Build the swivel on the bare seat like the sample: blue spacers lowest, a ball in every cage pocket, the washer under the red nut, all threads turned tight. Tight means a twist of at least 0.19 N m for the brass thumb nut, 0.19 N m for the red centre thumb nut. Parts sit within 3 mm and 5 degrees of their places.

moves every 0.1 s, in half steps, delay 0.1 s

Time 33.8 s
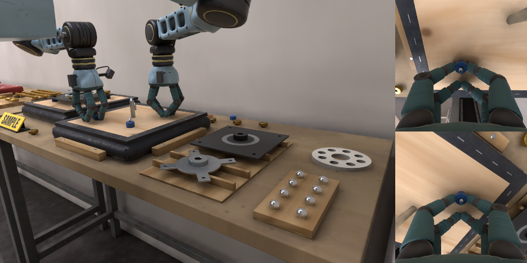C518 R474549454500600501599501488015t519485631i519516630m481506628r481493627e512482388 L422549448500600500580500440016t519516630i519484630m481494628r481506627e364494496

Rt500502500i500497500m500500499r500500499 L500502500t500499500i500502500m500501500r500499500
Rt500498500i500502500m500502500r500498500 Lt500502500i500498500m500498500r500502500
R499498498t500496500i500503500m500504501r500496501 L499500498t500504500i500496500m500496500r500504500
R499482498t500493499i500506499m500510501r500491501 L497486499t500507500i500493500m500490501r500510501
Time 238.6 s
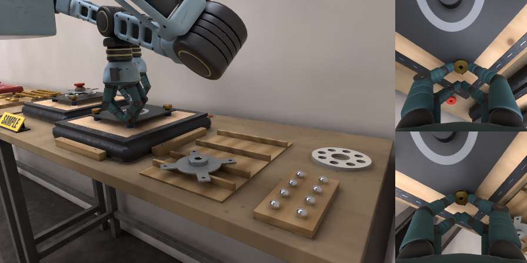C518 R453544424500600500599500487018t518484630i519517630m481506627r481495627e504501369 L447544485500600500400500504018t519516630i519482631m481495626r481505626e378461503

Rt500514495i499478491m500491496r500508496
Rt500515494i499476489m500489494r500510494
R499498498500498500500t500512495i499480492m500491495r500509495 L497498499500496500500t499485494i500524489m500512494r500488494
R502500499502484499500t500504499i500493498m500497499r500504499 L497498499500484500500t500495498i500508497m500504498r500496498
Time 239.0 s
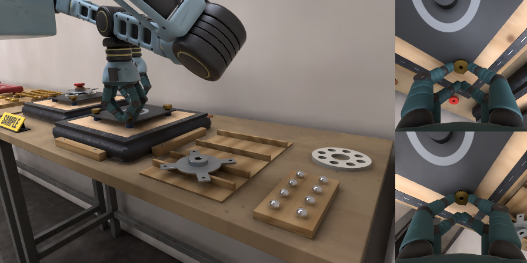C518 R453544424500600500599500485018t518484630i519518631m481506627r481495627e503502369 L447544485500600500400500506018t519516630i519482631m481495626r481505626e378461503

R504500499502464499500t500499500i500501500m500501500r500499500 L494498499499468498500t500501500i500499500m500499500r500501500
R510498500500426500500t500497500i500503500m500503500r500497500 L490498500499446498500t500503500i500497500m500497500r500503500
R515498504499392498500t500495500i500505500m500505500r500495500 L486498497500426500500t500504500i500495500m500495500r500505500
R517500507499370498500t500492500i500507500m500512502r500488502 L487500495498416501500t500507500i500493500m500488502r500512502
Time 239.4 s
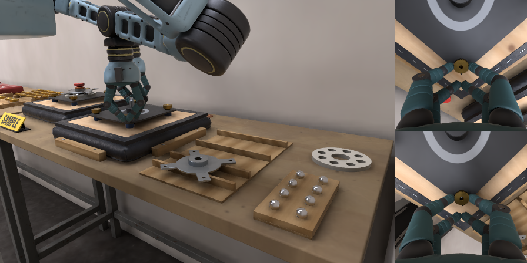C518 R454544424500600500599500516024t518481631i519521631m481508627r481492627e505500369 L446544485501600500402501482023t519519631i519480631m481492627r481508627e377461503

R517500510500364500500i500507500m500513503r500486503 L485500493500414500500i500495500m500487503r500513503
R515498514500362500500t500497500i500502500m500512503r500488503e523462516 L486500490500414500500t500503500i500498500m500488503r500512503
R511498516500362500500m500508502r500492502e519462521 L486498487500412500500m500492503r500508503
R506498520500362500500i500498500m500505501r500495501 L486498487498412501500m500495502r500505502
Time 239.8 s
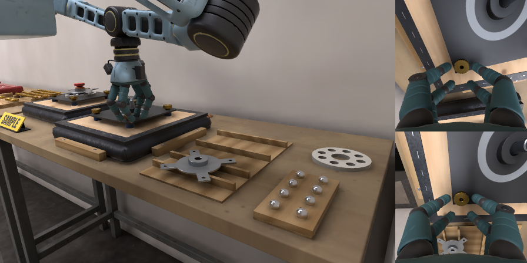C518 R457544427500600500553500585036t518474631i519526631m481521630r481480630e509494371 L444544483500600500425500434034t519525631i519475631m481480629r481520629e375462503

R502498520500362500500 L489500488500412500500r500503501
R496498519500362500500 L491500487500414500500
R492498520500362500500 L495500486500414500500m500499500
R488500518499362498500 L496498483500414500500r500501500e500500500
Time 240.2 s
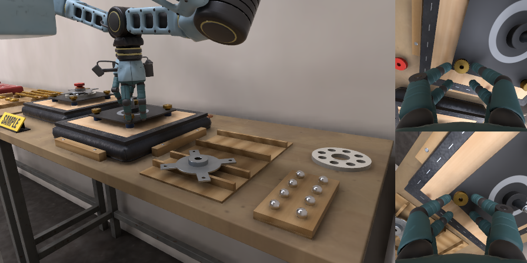C518 R458544431500600500469500595034t518475631i519525631m481524631r481476631e511488376 L442544481500600500471500404033t519525631i519475631m481476631r481524631e374463504

R484500516499362498500 L499498484500412500500e506500498
R481498511499362498500 L501498484500412500500e506502498
R478498508500362500500 L503498486500412500500e506504498
R478498503500362500500 L504498485500414500500
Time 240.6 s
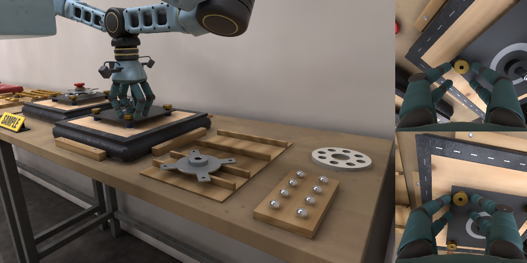C518 R455544434500600500407500537034t518475631i519525631m481524631r481476631e511485382 L442544479500600500526500404033t519525631i519475631m481476631r481524631e375463504

R477500499500362500500e502474530 L504500485500414500500
R477498494500362500500 L505500487500414500500
R479498488500362500500 L508500490500412500500
R481498484500362500500 L510500490500412500500
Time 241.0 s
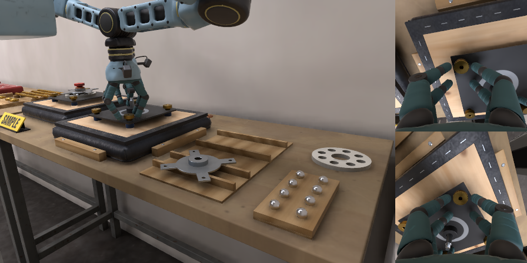C518 R451544433500600500412500452034t518475631i519525631m481524631r481476631e512481388 L444544476500600500573500431033t519525631i519475631m481476631r481524631e376464503

R485500481499362498500 L512498492500412500500
R491500480499362498500 L513498494500414500500
R494500477499362498500 L511500495500414500500
R498498477500362500500 L512500496500414500500
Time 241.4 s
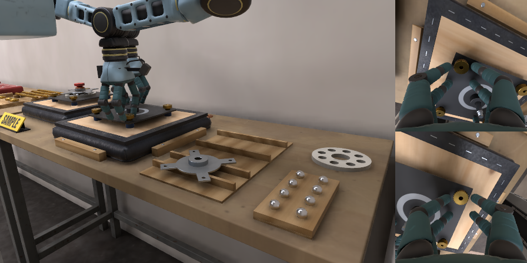C518 R449544430501600500481500402034t518475631i519525631m481524631r481476631e512476391 L446544475500600500598500480033t519525631i519475631m481476631r481524631e378466502

R502498479500370500500 L512498499500418500500
R503498483500410500500 L507498500500444500500
R502500492500456500500 L503500501500472500500
hold
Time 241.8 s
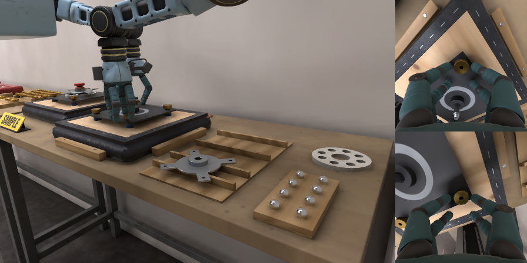C518 R449544427500600501549500413034t518475631i519525631m481524631r481476631e513472390 L448544475500600499597500524033t519525631i519475631m481476631r481524631e379468502

L499498498
hold
R497498499500504500500t500505500i500494500m500495500r500505500 L498498497502504499500t500495500i500506500m500506500r500495500
R496498501500516500500t500511500i500488500m500489500r500511500e499496506 L496500498502516499500t500489500i500512500m500512500r500489500
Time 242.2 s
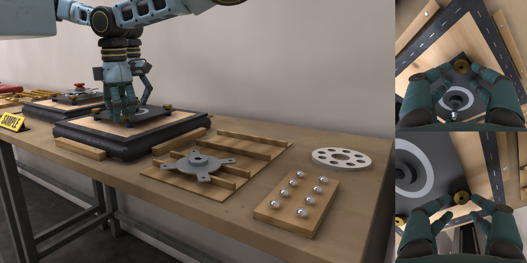C518 R449544427500600500551500414034t518475631i519525631m481524631r481476631e514471390 L448544475500600499597500526033t519525631i519475631m481476631r481524631e379468502

R495500503499536498500t500511500i500488500m500489500 L493500497502532499500t500489500r500489500
R495500511499572498500t500506500i500495500m500495500r500505500 L489500498500556500500t500496500i500503500m500502500r500497500e497492502
R494500516500608500500t500502498i500491496m500495497r500505497 L484500499500574500500t500495497i500512495m500509496r500491496e495486503
R499502520500630500500t500510495i500480490m500486493r500514493 L484500501500584500500t500487494i500523489m500518490r500482491
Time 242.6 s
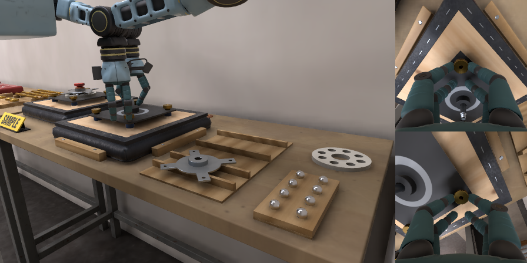C518 R449544429501600500513500401021t518482631i519519632m481514630r481486630e513473391 L447544475500600500600500495020t519518631i519482631m481485631r481515630e378466502

R502502520500636500500t500517491i500470484m500477487r500523487 L485498503500586500500t499482491i500529484m500525485r500475486
R506500520500638500500i500472485 L486498505500588500500i500527486m500519489r500481490
R510498518502638499500t501520492i500470485m500484491r500516491 L486498505500588500500t500480492i500529485m500517491r500483491
R515498514502638499500 L487498506500588500500r500484491
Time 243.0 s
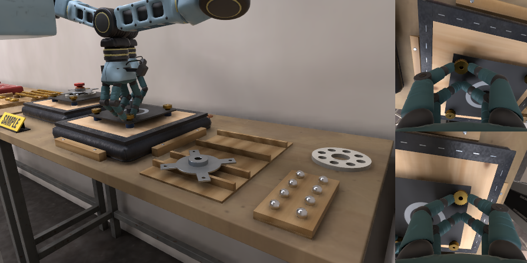C518 R449544432500600499441499419018t518483630i519517631m481505626r481495626e512477390 L445544476500600500586500449018t518517630i519483631m481495626r481506626e377465503

R518498509502638499500 L488498508500586500500
R519498504502638499500 L490498510500588500500
R520500498500638500500 L491498511502588499500
R520500494500638500500e501516473 L494498512502588499500
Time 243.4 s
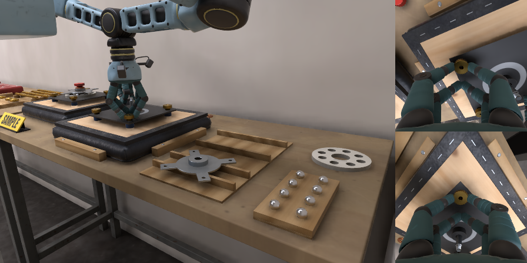C518 R453544434500600500400500493018t519482630i519517631m481505626r481495626e511482386 L443544478500600500546500411018t519517630i519483631m481495626r481506626e375464503

R519500489500638500500 L495498511502588499500
R516498484500638500500 L496498512501588502500
R511500480500638500500 L499498513501588502500
R507500478500638500500 L501498512500588500500
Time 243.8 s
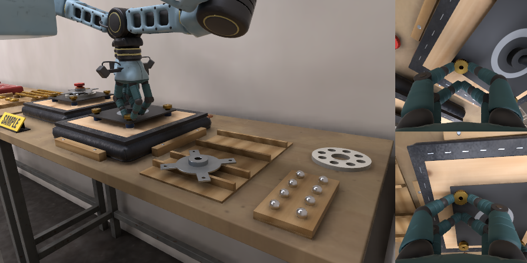C518 R457544433500600499431500572018t519483630i519517631m481505626r481495626e512485381 L442544480500600500492500400018t519517630i519483631m481495627r481506627e374463504

R503498476500638500500 L502498510500586500500
R497500475500638500500 L505498511500586500500e504490499
R493500476500638500500 L507498510502588499500
R488500476500638500500e490522478 L508498509502588499500
